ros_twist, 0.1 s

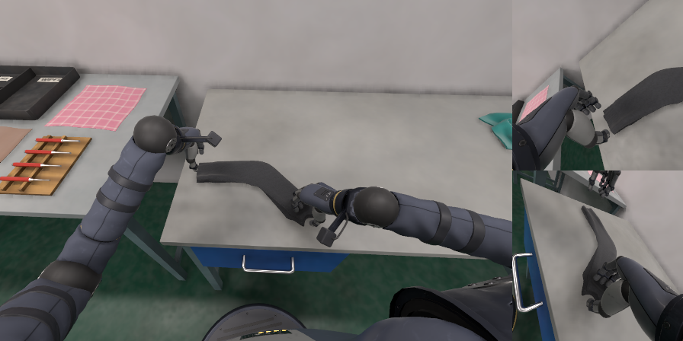R 366 -202 829, 4 2 -100, 89 44 5, 39, tips 15 19 124, 21 74 126, 4 74 126, -12 75 122, -27 77 110. L 563 62 899, 3 -1 -100, -97 24 -3, 46, tips 15 -16 124, 21 -77 125, 4 -78 126, -12 -78 122, -28 -80 110. Base. Head -12 52. Camera 124 -16 1374, 60 -13 -79, -21 -98 0

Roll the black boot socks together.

right_twist: {linear: {x: 0.002, y: 0.009, z: -0.041}, angular: {x: 0.00, y: 0.00, z: 0.00}}
right_gripper: {position: 0.040}
right_thumb: {thumb_x: 0.000, thumb_y: 0.000, thumb_z: 0.000}
right_index: {index_x: 0.000, index_y: 0.000, index_z: 0.000}
right_middle: {middle_x: 0.000, middle_y: 0.000, middle_z: 0.000}
right_ring: {ring_x: 0.000, ring_y: 0.000, ring_z: 0.000}
right_little: {little_x: 0.000, little_y: 0.000, little_z: 0.000}
left_twist: {linear: {x: 0.000, y: 0.000, z: 0.000}, angular: {x: 0.00, y: 0.00, z: 0.00}}
left_gripper: {position: 0.046}
left_thumb: {thumb_x: 0.000, thumb_y: 0.000, thumb_z: 0.000}
left_index: {index_x: 0.000, index_y: 0.000, index_z: 0.000}
left_middle: {middle_x: 0.000, middle_y: 0.000, middle_z: 0.000}
left_ring: {ring_x: 0.000, ring_y: 0.000, ring_z: 0.000}
left_little: {little_x: 0.000, little_y: 0.000, little_z: 0.000}
cmd_vel: {linear: {x: 0.000, y: 0.000}, angular: {z: 0.00}}
head: {pan: 0.00, tilt: 0.00}
